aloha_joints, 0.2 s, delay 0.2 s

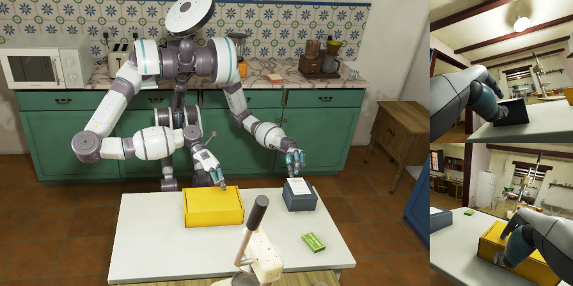R joints 81 39 -85 131 -2 -78 102, 603 50 91, 34 36 -87, 94 -7 34, 23, tips 21 28 153, 22 88 155, 9 54 92. L joints 4 20 24 115 -57 24 108, 588 411 79, 82 -39 -43, -51 -16 -84, 12, tips 21 -35 154, 24 -80 155, 9 -55 92. Torso joints 434. Base. Camera 1706 -340 1034, -81 26 -53, 28 96 4
[0.065, 0.357, 0.421, 2.005, -1.001, 0.421, 1.888, 0.10, 0.021, -0.035, 0.154, 0.024, -0.080, 0.155, 0.009, -0.055, 0.092, 1.413, 0.674, -1.488, 2.295, -0.039, -1.369, 1.780, 0.19, 0.021, 0.028, 0.153, 0.022, 0.088, 0.155, 0.009, 0.054, 0.092, 0.434, 0.000, 0.000, 0.000]

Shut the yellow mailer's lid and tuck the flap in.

[0.065, 0.358, 0.421, 2.006, -1.002, 0.420, 1.889, 0.09, 0.021, -0.036, 0.154, 0.023, -0.080, 0.155, 0.009, -0.055, 0.093, 1.439, 0.688, -1.472, 2.304, 0.046, -1.346, 1.790, 0.19, 0.022, 0.028, 0.153, 0.022, 0.085, 0.154, 0.009, 0.054, 0.093, 0.434, 0.000, 0.000, 0.000]
